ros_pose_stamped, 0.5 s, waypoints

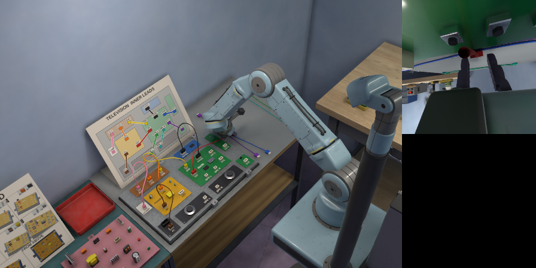R 606 -75 26, 0 -56 -83, 100 0 0, 30. Base. Camera -267 877 1343, 53 -46 -71, -71 -70 -7
pose: {position: {x: 0.6057, y: -0.0745, z: 0.0259}, orientation: {x: 0.676, y: 0.677, z: -0.207, w: 0.205}}
gripper: {position: 0.0303}
base: {forward: 0.0000, left: 0.0000, turn_left: 0.000}

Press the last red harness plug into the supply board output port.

pose: {position: {x: 0.6053, y: -0.0750, z: 0.0180}, orientation: {x: 0.676, y: 0.677, z: -0.207, w: 0.205}}
gripper: {position: 0.0000}
